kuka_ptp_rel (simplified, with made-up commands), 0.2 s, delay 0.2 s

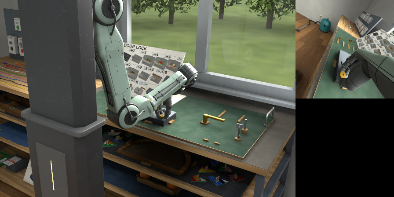R joints 18 6 107 40 -108 -75, 489 -3 66, 0 1 -100, 32 95 1, 19, tips 19 33 149, 32 72 151, 9 72 151, -13 48 80. Torso joints 731. Base. Camera -800 -758 735, 78 51 -37, 55 -83 1

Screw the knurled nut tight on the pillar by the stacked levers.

PTP_REL {A1 -0.05, A2 -2.16, A3 2.44, A4 -1.75, A5 3.90, A6 6.13}
GRIP(0.5)
SET_thumb({thumb_x 1.6, thumb_y 14.2, thumb_z -5.5})
SET_index({index_x -1.9, index_y -6.5, index_z -2.6})
SET_middle({middle_x 0.0, middle_y -7.3, middle_z -3.2})
SET_ring({ring_x 0.0, ring_y -1.0, ring_z -2.0})
